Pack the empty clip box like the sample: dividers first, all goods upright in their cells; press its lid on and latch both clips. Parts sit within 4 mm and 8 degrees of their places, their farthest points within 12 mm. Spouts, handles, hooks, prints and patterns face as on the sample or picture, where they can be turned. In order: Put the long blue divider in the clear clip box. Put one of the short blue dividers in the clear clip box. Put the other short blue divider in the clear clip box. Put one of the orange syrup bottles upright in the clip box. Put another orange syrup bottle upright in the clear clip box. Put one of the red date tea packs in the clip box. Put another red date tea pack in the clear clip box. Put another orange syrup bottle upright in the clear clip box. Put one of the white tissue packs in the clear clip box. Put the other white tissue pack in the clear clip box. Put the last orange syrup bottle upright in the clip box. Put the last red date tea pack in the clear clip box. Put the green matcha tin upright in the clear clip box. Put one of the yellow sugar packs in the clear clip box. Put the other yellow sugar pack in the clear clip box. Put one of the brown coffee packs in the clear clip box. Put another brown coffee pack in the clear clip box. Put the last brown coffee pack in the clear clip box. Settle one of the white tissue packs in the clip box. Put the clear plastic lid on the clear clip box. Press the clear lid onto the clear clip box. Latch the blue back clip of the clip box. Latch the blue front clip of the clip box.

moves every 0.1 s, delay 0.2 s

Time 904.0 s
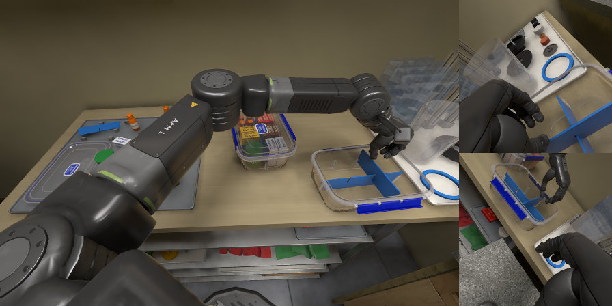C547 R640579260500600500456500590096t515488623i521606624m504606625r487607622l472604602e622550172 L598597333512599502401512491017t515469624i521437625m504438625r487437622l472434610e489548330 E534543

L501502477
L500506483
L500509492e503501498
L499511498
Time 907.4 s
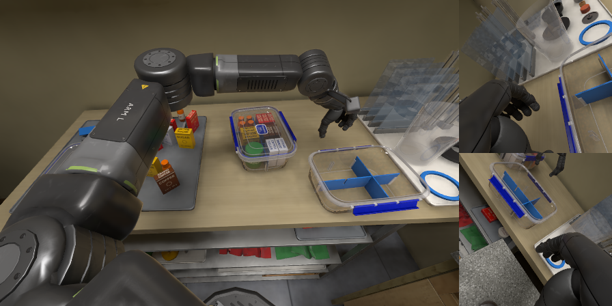C547 R640580260500600500456500590096t515488623i521606624m504606625r487607622l472604602e622550172 L565590357508600505409510461058t515490624i521417625m504417625r487416622l472414609e459540338 E534543

L435498544500484502500
L434498542500484502500e455500496
L433498540500484501500e457499494
L432498538500484501500e458500492
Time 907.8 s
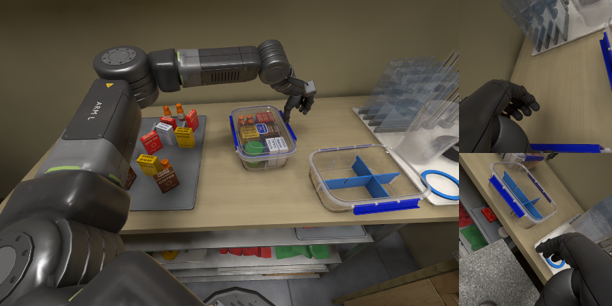C547 R640579259500600500456500590096t515488623i521606624m504606625r487607622l472604602e622550172 L541589374505600507419508442058t515490624i521417625m504417625r487416622l472414609e442540338 E534543

L430499536500484502500e458503490
L429499534500483502500e461504489
L428498531500483502500e462503487
L427498528500483502500e464503486
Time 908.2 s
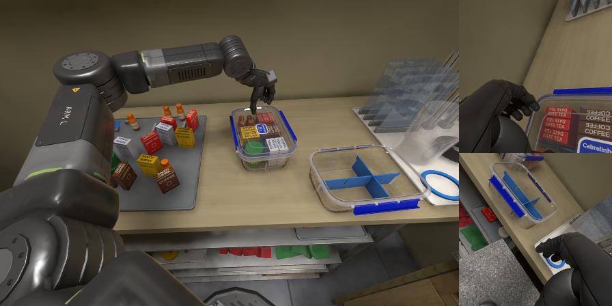C547 R640579259500600500456500590096t515488623i521606624m504606625r487607622l472604602e623550172 L515588388502600508433507427058t515490624i521417625m504417625r487416622l472414609e426540334 E534543

L426498526500483502500e464504484
L425500523500483502500e466506483
L424500521500483502500e468507482
L424499518500483502500e469507481
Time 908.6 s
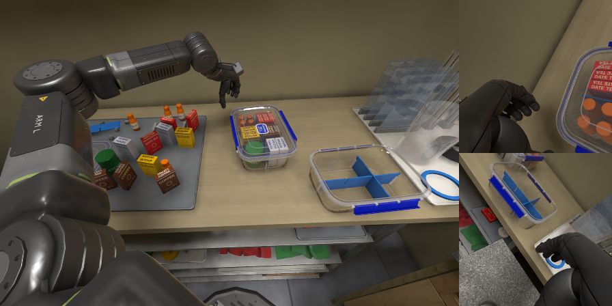C547 R640579259500600500456500590096t515488623i521606624m504606625r487607622l472604602e623550172 L488588399498600507451505413058t515490624i521417625m504417625r487416622l472414609e412542329 E534543

L424499515500483502500e471507481
L423499512499483502500
L423499510500484502500
L422500508500484502500
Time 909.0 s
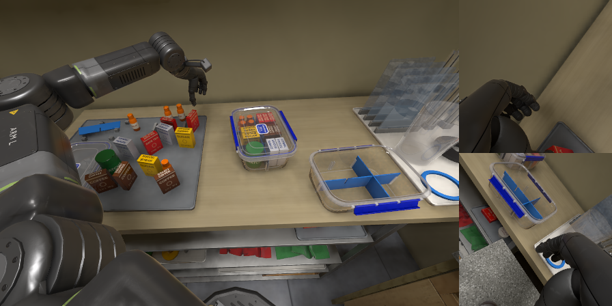C547 R640579260500600500456500590096t515488623i521606624m504606625r487607622l472604602e623550172 L459589405494600506471504404058t515490624i521417625m504417625r487416622l472414609e401545321 E534543

L423500505500484501500
L422500502499483502500
L422500500499483502500
L423500498499484502500
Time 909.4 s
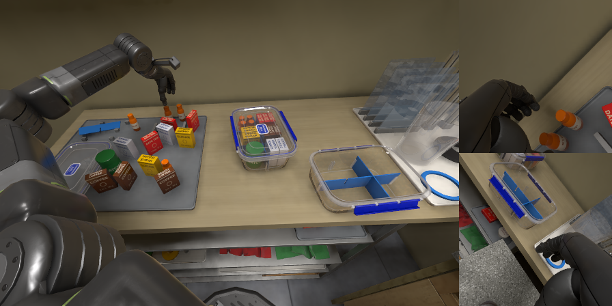C547 R640579260500600500456500590096t515488623i521606624m504606625r487607622l472604602e623550172 L430589408492600504492503400058t515490624i521417625m504417625r487416622l472414609e392549314 E534543

L424500495500485502500
L423500493500484501500
L422500491499484501500
L424500489499485501500
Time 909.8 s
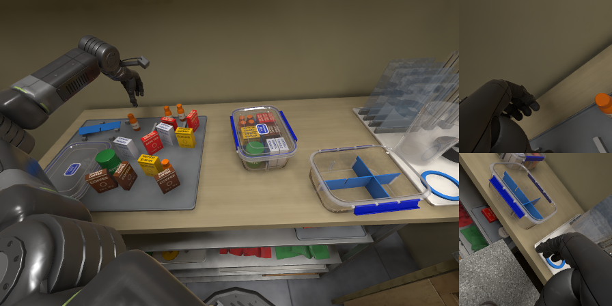C547 R640579260500600500456500590096t515488623i521606624m504606625r487607622l472604602e623550172 L400589407489599501512502401058t515490624i521417625m504417625r487416622l472414609e386551307 E534543

L425500487499485502500
L427500486500485502500e494506491
L432505485499486502500e496506493
L444514487499489502500e497505495
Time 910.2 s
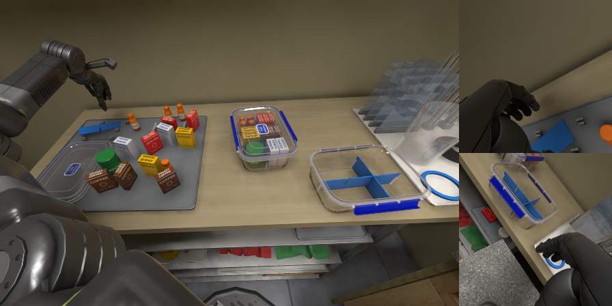C547 R640579260500600500456500590096t515488623i521606624m504606625r487607622l472604602e623550172 L372590402488599498532501405058t515490624i521417625m504417625r487416622l472414609e383553302 E534543

Re499500500 L462524491500493501500e497504496
L481533495
L495533498
L501527500500500501500
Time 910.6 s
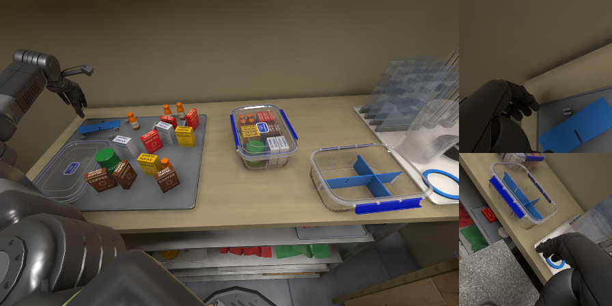C547 R640578259500600500456500590096t515488623i521606624m504606625r487607622l472604602e623550172 L355597398488599496542501409058t515490624i521417625m504417625r487416622l472414609e382554301 E534543

L502517500
hold
hold
hold
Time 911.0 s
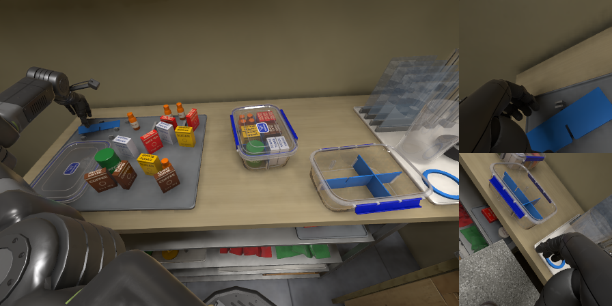C547 R640578259500600500456500590096t515488623i521606624m504606625r487607622l472604602e623550172 L355605398487599496542501409058t515490624i521417625m504417625r487416622l472414609e382554300 E534543

hold
hold
hold
L503499500
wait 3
L501504499
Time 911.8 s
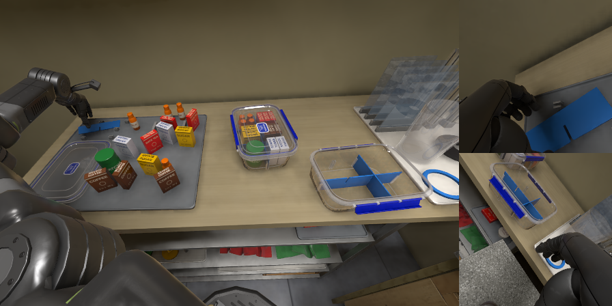C547 R640578259500600500456500590096t515488623i521606624m504606625r487607622l472604602e623550172 L355605398487599496542501409058t515490624i521417625m504417625r487416622l472414609e382554300 E534543

L501510499
L500516499
L500517500
L500516500
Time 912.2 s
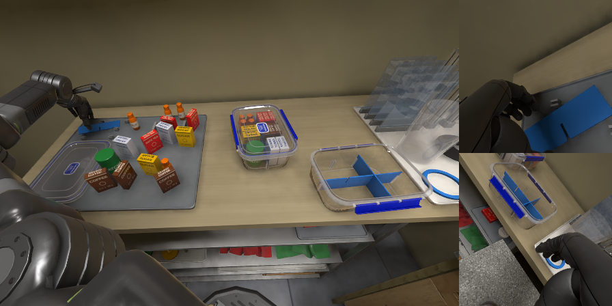C547 R640578259500600500456500590096t515488623i521606624m504606625r487607622l472604602e623550172 L355609398487599496542501409058t515490624i521417625m504417625r487416622l472414609e382554300 E534543

L501512500
L501507500
hold
hold
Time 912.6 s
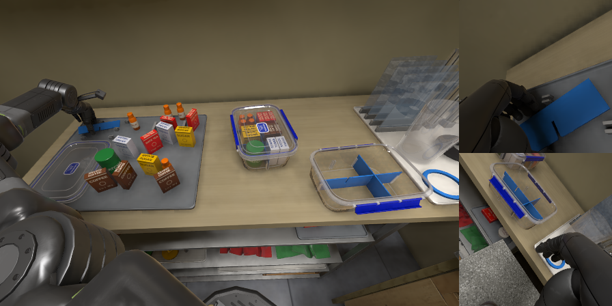C547 R640578259500600500456500590096t515488623i521606624m504606625r487607622l472604602e623550172 L355614398487599496542501409058t515490624i521417625m504417625r487416622l472414609e383554301 E534543

hold
Lt501492500i500507500m500506500
hold
Li500507500m500506500
Lt500496500i500504500
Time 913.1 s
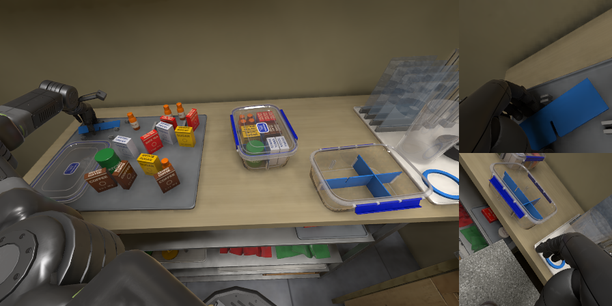C547 R640578259500600500456500590096t515488623i521606624m504606625r487607622l472604602e623550172 L355614398487599496542501409049t516485624i521422626m504421625r487416622l472414609e383554301 E534543

Lt501493500i500506500m500503500
Li500508499m500504500
Lm500504500
Lm500504500
Li500507499
Li500507499m500503499
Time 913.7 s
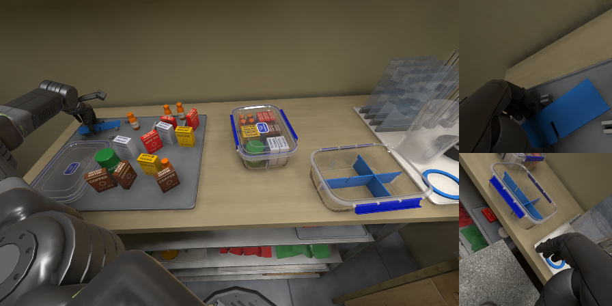C547 R640578259500600500456500590096t515488623i521606624m504606625r487607622l472604602e623550172 L355614398487599496542501409046t516486625i521425626m504424626r487416622l472414609e383554301 E534543

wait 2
L501492499
L501484499
L501471500
L500461500
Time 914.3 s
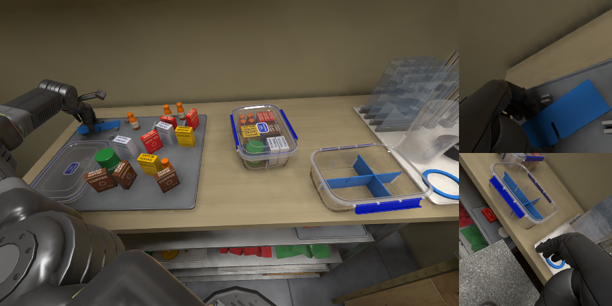C547 R640578259500600500456500590096t515488623i521606624m504606625r487607622l472604602e623550172 L355612398487599496542501409046t516486625i521425626m504425625r487416622l472414609e382554301 E534543

L501453500
L503451500
L516455506499505500500
L533463512499511500500
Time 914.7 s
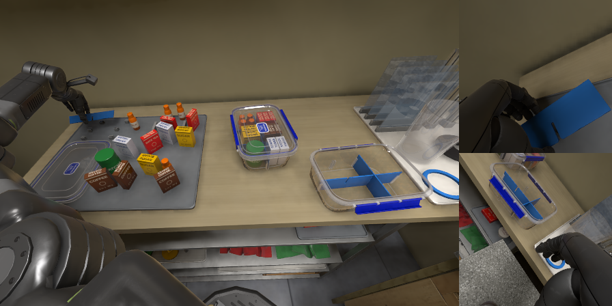C547 R640578259500600500456500590096t515488623i521606624m504606625r487607622l472604602e623550172 L355596398487599496542502409046t516486625i521425626m504425625r487416622l472414609e382553300 E534543

L552476520499518499500
L564488523499522499500
L571495524499524499500
L573497522499525499500
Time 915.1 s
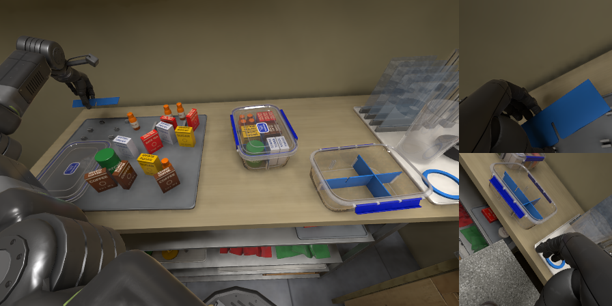C547 R640578259500600500456500590096t515488623i521606624m504606625r487607622l472604602e623550172 L371586404488599497524500403046t516486625i521425626m504425625r487416622l472414609e385551305 E534543

L575498519499526499500
L575498516499527499500
L575498512498528499500
L576497509498528499500e519492521
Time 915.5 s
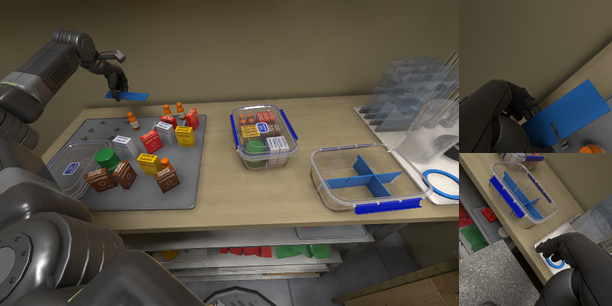C547 R640578259500600500456500590096t515488623i521606624m504606625r487607622l472604602e623550172 L399586412488599500490498401046t516486625i521425626m504425625r487416622l472414609e391550312 E534543

L576497505498529499500e520491521
L577497502499529499500
L576498498499529499500
L575498495498529499500
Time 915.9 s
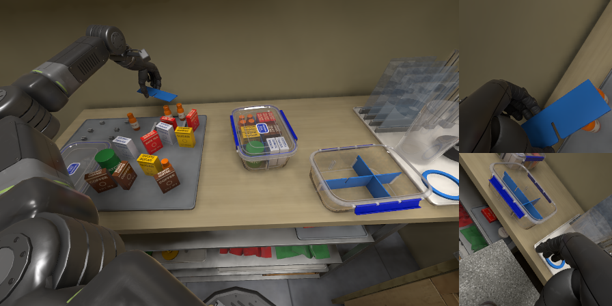C547 R640578259500600500456500590096t515488623i521606624m504606625r487607622l472604602e623550172 L428585414488599502454496411046t516486625i521425626m504425625r487416622l472414609e399547320 E534543

L574498490498530499500
L575499485498531499500e528496519
L574499480498530499500e527496516
L572499477498530499500e529497516
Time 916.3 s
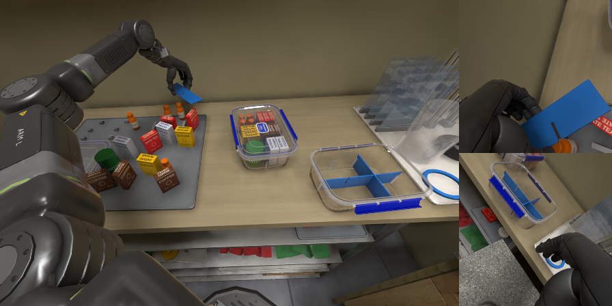C547 R640578259500600500456500590096t515488623i521606624m504606625r487607622l472604602e623550171 L456585411490599503423495436046t516486625i521425626m504425625r487416622l472414609e409546327 E534543

L570499472498530499500e529499515
L569499469498530499500e531500515
L567499464498529500500e531500513
L566500461498529500500e531501511
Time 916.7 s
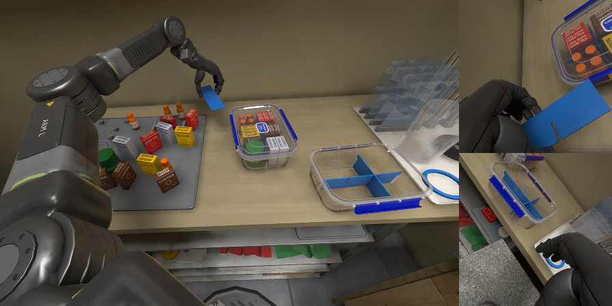C547 R640578259500600500456500590096t515488623i521606624m504606625r487607622l472604602e623550172 L483585402492600504405494470046t516486625i521425626m504425625r487416622l472414609e419545332 E534543

L563499458498529500500e532500510
L561501455498529500500e533501509
L559499453498528500500e535500508
L557499449498527500500e534500506
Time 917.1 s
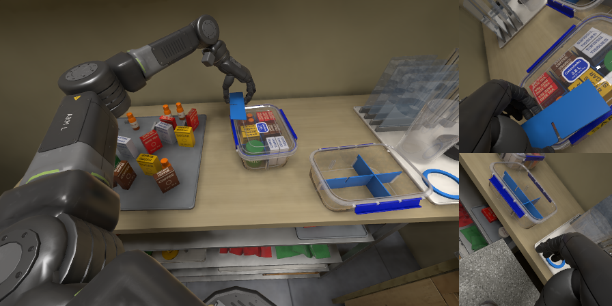C547 R640578259500600500456500590096t515488623i521606624m504606625r487607622l472604602e623550171 L507586386493600505401493508046t516486625i521425626m504425625r487416622l472414609e432545336 E534543

L555500447498526500500e537502506
L552501446499526500500e537501504
L549501446499524500500e539501503
L543501449499522500500e537500501
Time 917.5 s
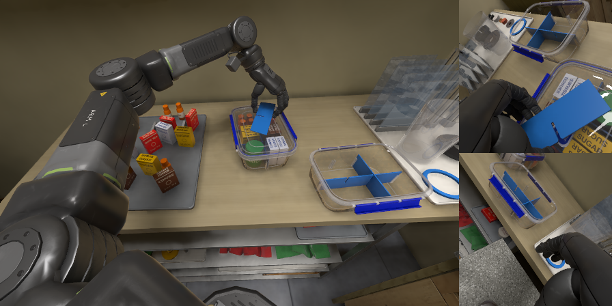C547 R640578259500600500456500590096t515488623i521606624m504606625r487607622l472604602e622550171 L529586367495600505410493542046t516486625i521425626m504425625r487416622l472414609e445545339 E534543

L536506454498519501500
L528511463498515500500
L516515478499509500500
L505515491
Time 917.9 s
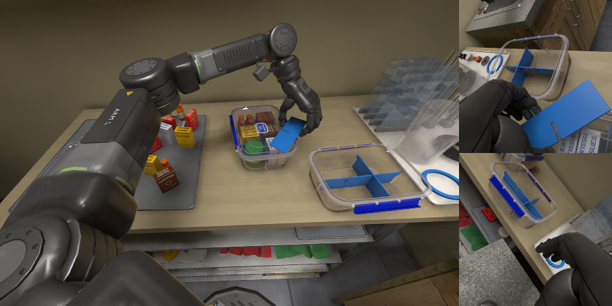C547 R640579259500600500456500590096t515488623i521606624m504606625r487607622l472604602e622550172 L543589349495600505423493564046t516486625i521425626m504425625r487416622l472414609e458547339 E534543

L499510499
hold
hold
L499499499
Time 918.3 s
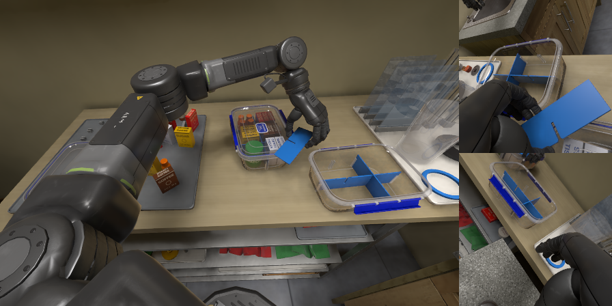C547 R640578259500600500456500590096t515488623i521606624m504606625r487607622l472604602e622550171 L545593347495600505426493567046t516486625i521425626m504425625r487416622l472414609e459549339 E534543

hold
hold
L497499500500502500500
L495499499500505500500
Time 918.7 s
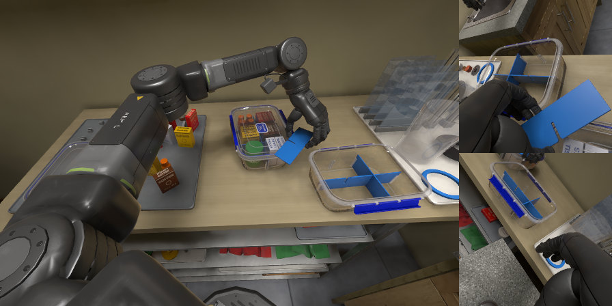C547 R640579259500600500456500590096t515488623i521606624m504606625r487607622l472604602e622550172 L545593347495600505426493566046t516486625i521425626m504425625r487416622l472414609e459549339 E534543

L493498497499509500500
L491498495499512500500
L489498494499516500500
L488498493499519500500e503499499
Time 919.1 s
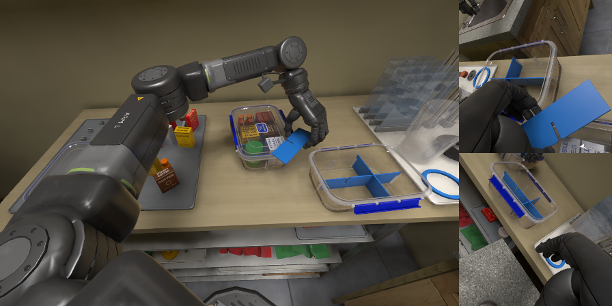C547 R640579259500600500456500590096t515488623i521606624m504606625r487607622l472604602e622550172 L543593346495600504432494573046t516486625i521425626m504425625r487416622l472414609e460550339 E534543

L487499493499520500500e506498500
L487499493499521500500
L486499492499521500500
L486499492499521500500
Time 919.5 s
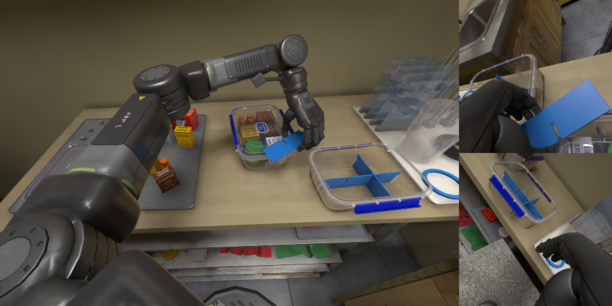C547 R640578259500600500456500590096t515488623i521606624m504606625r487607622l472604602e622550171 L539592344497600504453495588046t516486625i521425626m504425625r487416622l472414609e461549339 E534543

L486500493499520500500
L487500493499520500500
L488501494499518501500
L489501494499517501500
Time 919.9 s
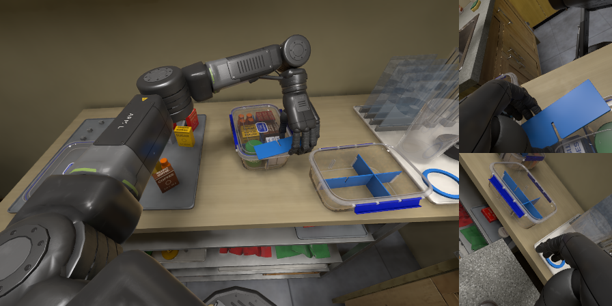C547 R640578259500600500456500590096t515488623i521606624m504606625r487607622l472604602e622550171 L534593341498600504478496598046t516486625i521425626m504425625r487416622l472414609e462550338 E534543

L491503495500512500500e503499500
L494504497500508500500
L496506498500504500500
L498507499
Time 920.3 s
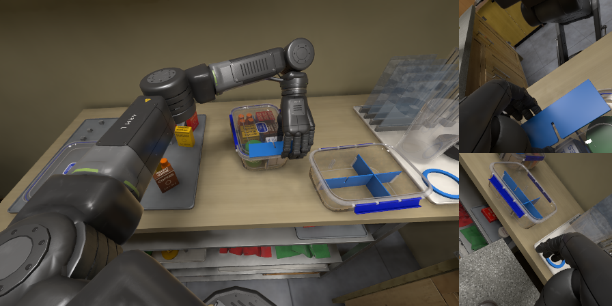C547 R640578259500600500456500590096t515488623i521606624m504606625r487607622l472604602e622550172 L531594339498600504496496600046t516486625i521425626m504425625r487416622l472414609e463550338 E534543

hold
L499504500i499499500m500498500
Lm500496500
Lm500496500
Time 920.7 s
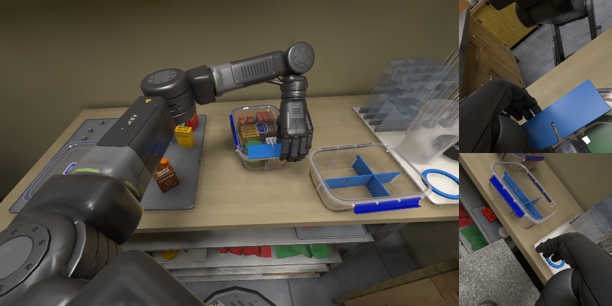C547 R640578259500600500456500590096t515488623i521606624m504606625r487607622l472604602e622550172 L531595339498600504498496600047t517486625i521425626m504424625r487416622l472414609e463551339 E534543

Li500502499
Lt500496500i500501500m500501500
Lt500501500
Lt500502500i500499500m500501500r500499500l500499500
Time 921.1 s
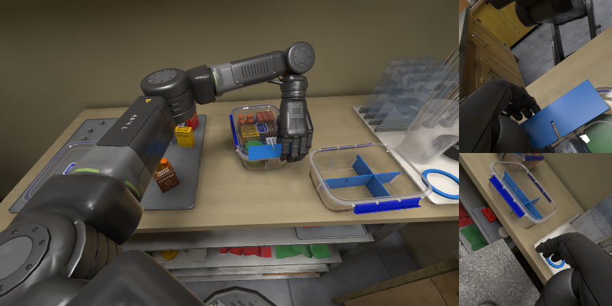C547 R640578259500600500456500590096t515488623i521606624m504606625r487607622l472604602e622550172 L531595340498600505498495600048t517485625i521423625m504421625r487416622l472414609e463551339 E534543

Lt500502500i500499500m500499500r500498500l500498500
L498500500t500503500i500498500m500497500r500497500l500497500
L498495500t500504500i500497500m500496500r500496500l500497500
L498490500501500500500t500506500i500496500m500496500
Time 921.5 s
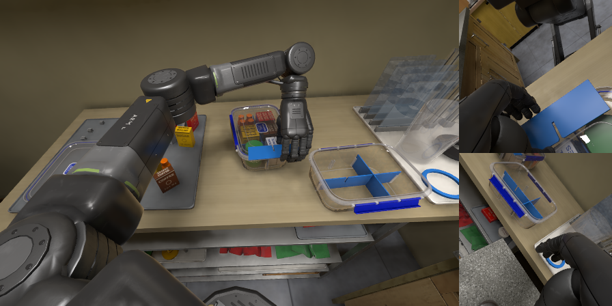C547 R640578259500600500456500590096t515488623i521606624m504606625r487607622l472604602e622550172 L531595339498600505498495600051t517487625i521421626m504421625r487415622l472412609e463551339 E534543

L498487497505499500500t500503500i500496500m500497500r500500499l500501500
L496489494511499500500t499500500r500503500l500502500
L495494492515498500500r500504500l500503500
L495498492518498501500t499499500
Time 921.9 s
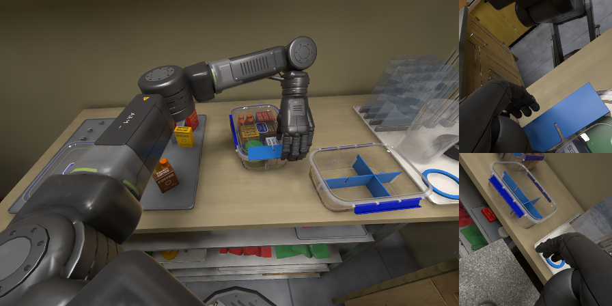C547 R640578259500600500456500590096t515488623i521606624m504606625r487607622l472604602e622550171 L531592338498599510497490599059t517491625i521417626m504417625r487413621l472412609e462549338 E534543

L495501492519498501500t499499500e491486500
L495502492520499501500
L495501492520498501500
L495501492519498501500
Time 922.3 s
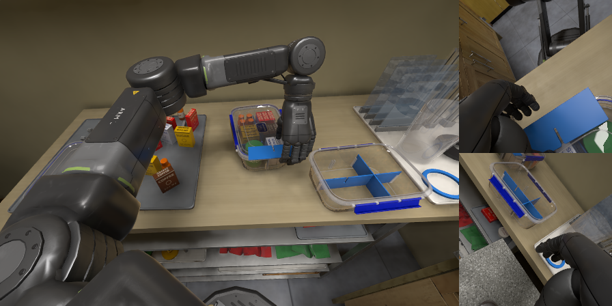C547 R640578259500600500456500590096t515488623i521606624m504606625r487607622l472604602e622550172 L529592337496594534495466594058t515490625i521417626m504417625r487416622l472414609e458544339 E534543

L495501492519498501500
L495502492519499501500
L495502492519499501500
L496502492518498501500
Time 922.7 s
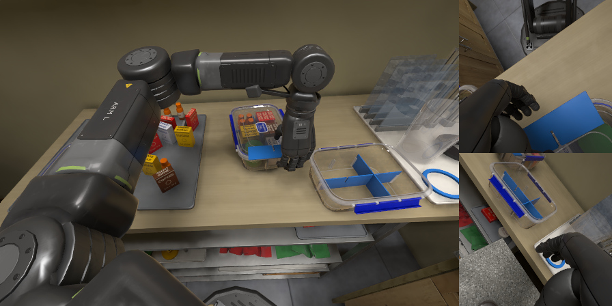C547 R640578259500600500456500590096t515488623i521606624m504606625r487607622l472604602e622550172 L528592335494582557494443582058t515490625i521417626m504417625r487416622l472414609e457540338 E534543

L496502493516498500500
L496501495513499500500
L496501496509500500500e505493498
L497500498506500501500
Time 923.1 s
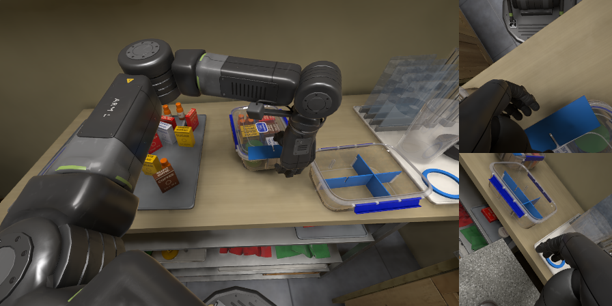C547 R640578259500600500456500590096t515488623i521606624m504606625r487607622l472604602e622550172 L526592333492568573492427568058t515490625i521417626m504417625r487416622l472414609e459537338 E534543

hold
hold
hold
hold
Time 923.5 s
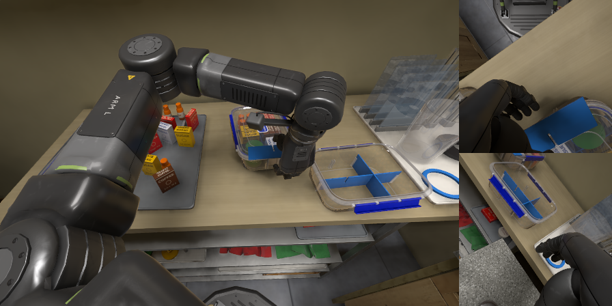C547 R640578259500600500456500590096t515488623i521606624m504606625r487607622l472604602e622550172 L526592333491564576493423563058t515490625i521417626m504417625r487416622l472414609e460535337 E534543

hold
L497500499
L496500499
hold
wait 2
